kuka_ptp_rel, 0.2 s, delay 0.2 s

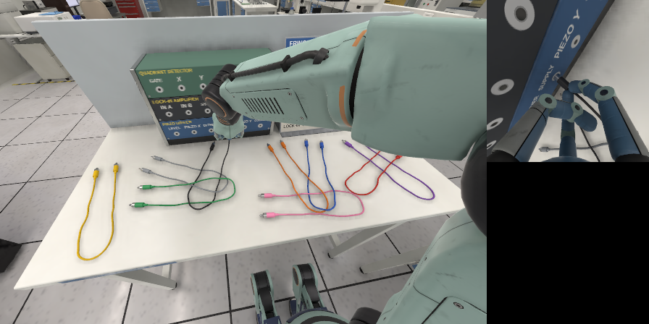R joints -28 1 100 -34 39 -133, 543 182 923, 57 0 -82, -82 0 -57, 15, tips 0 28 100, 8 5 146, -8 5 146. Torso joints 36. Base. Head -9 49. Camera 95 198 1276, 65 -10 -75, -15 -99 0

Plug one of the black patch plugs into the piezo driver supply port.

PTP_REL {A1 -0.05, A2 -0.08, A3 0.09, A4 -0.08, A5 0.00, A6 0.09}
GRIP(23.7)
SET_thumb({thumb_x 0.0, thumb_y -1.1, thumb_z 0.1})
SET_index({index_x 20.1, index_y 12.0, index_z 5.7})
SET_middle({middle_x -19.7, middle_y 12.1, middle_z 5.9})
